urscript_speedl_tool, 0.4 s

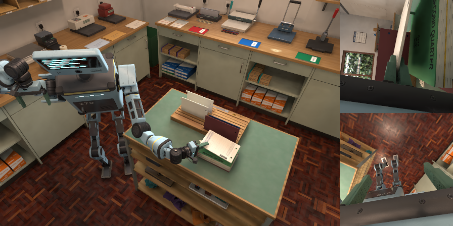R -672 732 839, 0 100 0, -99 0 -15, 110. L 216 1057 837, 89 7 46, -10 99 4, 4. Base. Camera 1166, 0 69 72, 100 0 0

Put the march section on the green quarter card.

speedl(in_tool([0.000, 0.000, 0.000, 0.00, 0.00, 0.00]), a=5) # right
rq_move(0) # right
speedl(in_tool([0.006, 0.044, 0.007, 0.01, -0.02, 0.02]), a=5) # left
rq_move(255) # left
set_base([0.000, 0.000, 0.000])
